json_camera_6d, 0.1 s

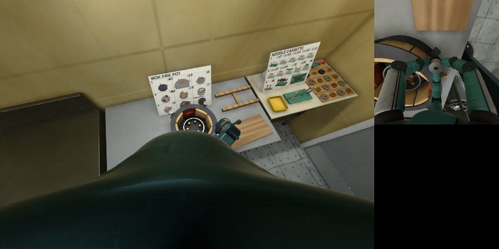R 198 67 820, -1 42 91, -14 90 -41, 27, tips 0 -24 151, 18 10 151, -17 10 152. Base. Camera 911, 0 -41 -91
{"arm": {"position": [0.198, 0.067, 0.820], "rotation": [0.990, 0.128, -0.053, -0.139, 0.899, -0.415], "gripper": 0.027, "thumb": [0.000, -0.024, 0.151], "index": [0.018, 0.010, 0.151], "middle": [-0.017, 0.010, 0.152]}, "base": [0.000, 0.000, 0.000]}

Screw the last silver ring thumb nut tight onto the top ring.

{"arm": {"position": [0.199, 0.065, 0.820], "rotation": [0.925, -0.345, 0.159, 0.380, 0.841, -0.384], "gripper": 0.031, "thumb": [0.000, -0.028, 0.151], "index": [0.020, 0.011, 0.151], "middle": [-0.019, 0.012, 0.152]}, "base": [0.000, 0.000, 0.000]}
